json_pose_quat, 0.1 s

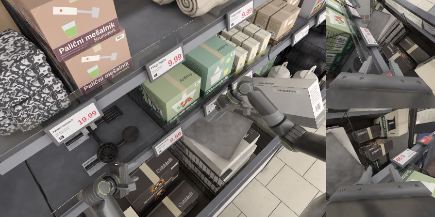R 602 -186 1130, 20 60 -78, 11 77 62, 50. L 626 229 1168, 17 -68 -71, -58 51 -64, 50. Camera 271 322 2039, 47 -34 -81, -65 -76 -6
{"right": {"position": [0.602, -0.186, 1.130], "rotation": [0.077, 0.088, 0.939, 0.325], "gripper": 0.050}, "left": {"position": [0.626, 0.229, 1.168], "rotation": [0.038, 0.317, -0.868, 0.380], "gripper": 0.050}}

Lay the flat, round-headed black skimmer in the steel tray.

{"right": {"position": [0.599, -0.174, 1.140], "rotation": [0.067, 0.126, 0.916, 0.375]}, "left": {"position": [0.640, 0.230, 1.182], "rotation": [0.063, 0.404, -0.818, 0.404]}}
